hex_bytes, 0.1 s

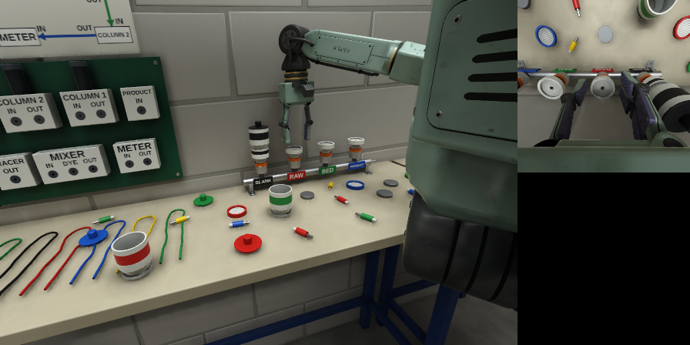R 101 153 692, 0 100 1, -97 0 -26, 54. Base. Camera 316, -2 35 93, 100 7 0

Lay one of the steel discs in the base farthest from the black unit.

8E180B8808008008008C3800800800
